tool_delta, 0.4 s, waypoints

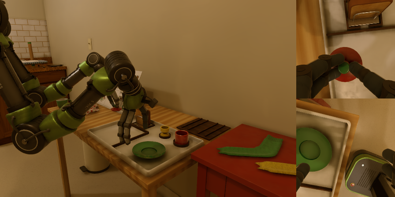R -46 289 626, 0 100 0, -50 0 -86, 106, tips 0 -62 145, 12 61 147, -12 61 146. L -170 298 986, 24 96 18, 49 4 -87, 8, tips 0 13 146, 12 -10 147, -12 -13 147. Base. Camera 1201, 0 27 96, 100 2 0

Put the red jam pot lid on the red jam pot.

R500500500500500500501t500499500i500500500m500500500 L500500500500500500492t500495498i500503499m500507497 B490382554
